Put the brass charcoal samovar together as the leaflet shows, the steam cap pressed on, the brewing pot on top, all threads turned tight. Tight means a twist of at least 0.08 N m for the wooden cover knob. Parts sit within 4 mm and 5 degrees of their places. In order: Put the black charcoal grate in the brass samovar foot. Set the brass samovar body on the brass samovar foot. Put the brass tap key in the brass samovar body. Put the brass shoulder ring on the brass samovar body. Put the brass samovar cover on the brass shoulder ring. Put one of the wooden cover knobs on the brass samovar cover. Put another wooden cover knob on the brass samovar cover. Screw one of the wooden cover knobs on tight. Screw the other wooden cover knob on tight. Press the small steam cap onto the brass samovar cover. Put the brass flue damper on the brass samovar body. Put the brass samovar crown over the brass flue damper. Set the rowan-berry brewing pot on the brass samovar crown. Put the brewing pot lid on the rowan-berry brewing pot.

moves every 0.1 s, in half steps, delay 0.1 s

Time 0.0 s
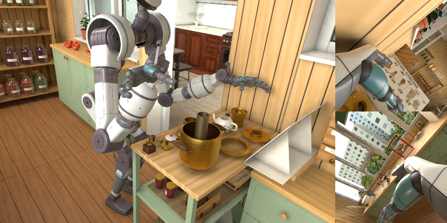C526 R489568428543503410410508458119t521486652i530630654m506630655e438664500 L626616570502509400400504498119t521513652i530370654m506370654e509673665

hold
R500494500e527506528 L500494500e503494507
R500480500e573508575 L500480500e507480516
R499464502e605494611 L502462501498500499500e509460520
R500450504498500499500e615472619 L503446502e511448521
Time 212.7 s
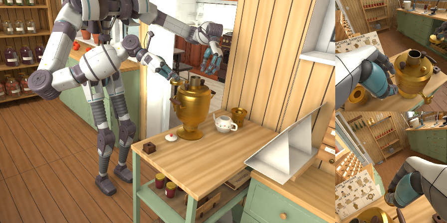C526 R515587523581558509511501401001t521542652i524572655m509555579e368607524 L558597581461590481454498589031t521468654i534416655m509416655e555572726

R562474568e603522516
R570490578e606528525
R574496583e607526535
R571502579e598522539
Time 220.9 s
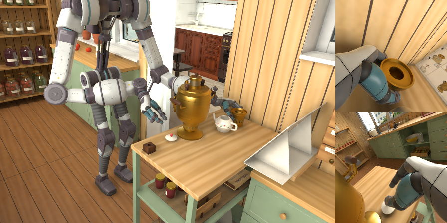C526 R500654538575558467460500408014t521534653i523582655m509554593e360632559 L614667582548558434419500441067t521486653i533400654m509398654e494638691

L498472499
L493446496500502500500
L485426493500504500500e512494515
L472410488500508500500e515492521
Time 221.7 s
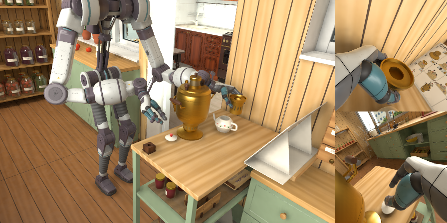C526 R500654538575558467460500408014t521534653i523582655m509554593e360632559 L605640578542558430414500448067t521486653i533400654m509398654e498636695

L457396478500514500500e527488502
L456400480500514500500e529488499
L456398480500514500500e530486493
L454398479500514500500e532484487
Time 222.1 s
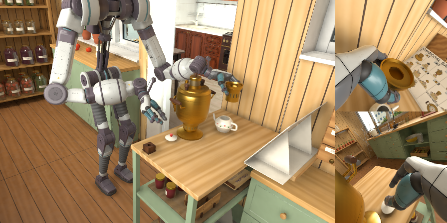C526 R500654538575558467460500408014t521534653i523582655m509554593e360632559 L595619574536558427410500456067t521486653i533400654m509398654e504634695

L454396479500514500500e536482480
L454398479500514500500e536482475
L454400479500514500500e538480469
L451408477500514500500e534480464
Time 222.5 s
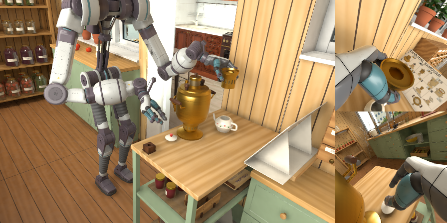C526 R500654538575558467460500408014t521534653i523582655m509554593e360632559 L585598570529558424406500465067t521486653i533400654m509398654e511631690

L446420474500514500500e527482463
L436434470500514500500e518488459
L427446467500514500500e509492459
L417464463502514501500e498498461
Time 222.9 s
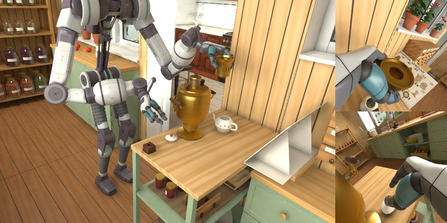C526 R500654538574558467460500409014t521534653i523582655m509554593e360632559 L573582564522558421403501474067t521486653i533400654m509398654e514628682

L412474460499514502500e489502460
L407490457499514502500e481508462
L403500455500514500500e475512464
L407502457500512500500e473510467
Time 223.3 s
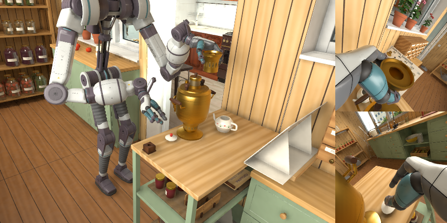C526 R500655538574558467460500409014t521534653i523582655m509554593e360633559 L554578556514558420401500483067t521486653i533400654m509398654e511630674

L417508463500510500500e472510476
L448520478500508500500
L479528492
L500520500
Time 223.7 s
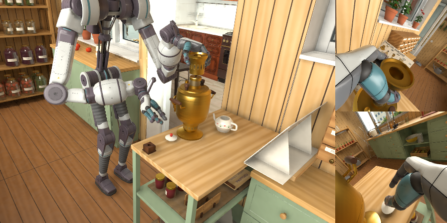C526 R499654538575558467460500409014t521534653i523582655m509554593e360632559 L539581549509558419401501489067t521486653i533400654m509398654e506632672

hold
Lt503475497
hold
hold
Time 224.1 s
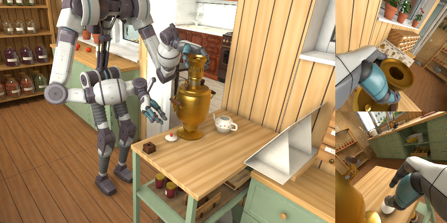C526 R500654538574558467460500408014t521534653i523582655m509554593e360632559 L539582549509558419401501490067t521486653i533400654m509398654e505632673

L501508503501500503500
L502520504500500504500
L501530503
L500534500
